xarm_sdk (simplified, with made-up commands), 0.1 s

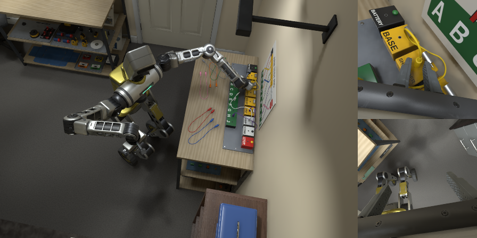R 339 -318 335, 0 0 -100, 0 -100 0, 110. L 500 646 73, 14 76 -64, 98 -18 0, 23. Base. Camera 836 -627 1634, -30 39 -87, 77 64 3
right.set_servo_cartesian([339.4, -318.0, 335.2, -180.0, 0.0, 0.0])
right.set_gripper_position(850)
left.set_servo_cartesian([500.2, 645.8, 73.3, 179.8, -50.3, 79.6])
left.set_gripper_position(178)
base.move(0.0, 0.0, 0.0)

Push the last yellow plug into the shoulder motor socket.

right.set_servo_cartesian([339.0, -318.3, 334.9, -180.0, 0.0, 0.0])
left.set_servo_cartesian([499.8, 645.1, 74.6, 179.9, -50.3, 79.6])
left.set_gripper_position(198)
